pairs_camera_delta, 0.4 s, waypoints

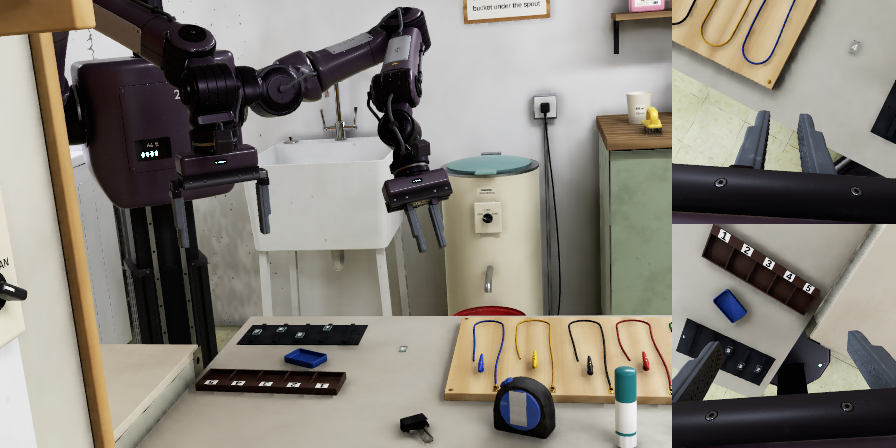R -162 11 1308, 8 97 24, -93 16 -33, 110. L 164 32 1536, 25 94 -23, -97 22 -12, 24. Camera 542, -8 -97 -24

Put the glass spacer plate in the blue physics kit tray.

R: position x=+1 y=+0 z=+0 | L: position x=-47 y=+114 z=-88 rotation rx=+20.4 ry=+12.9 rz=+5.4
